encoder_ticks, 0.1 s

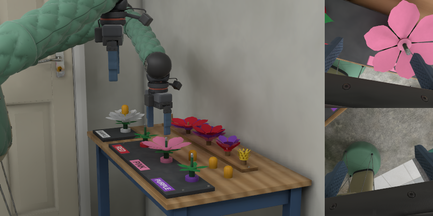R joints 115 72 -85 125 -67 108 -123, 547 -372 362, 0 0 -100, 0 -100 0, 110. L joints 110 31 -112 114 102 -73 103, 670 25 117, 0 0 -100, 43 -90 0, 110. Torso joints 542. Camera 611 -1721 565, 4 98 -21, 100 -4 -1
3362,2862,1077,3466,1291,3282,651,110,3305,2399,776,3345,3207,1218,3224,110,542

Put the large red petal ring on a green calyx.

3362,2863,1077,3465,1291,3283,650,110,3316,2450,757,3343,3206,1211,3202,110,541
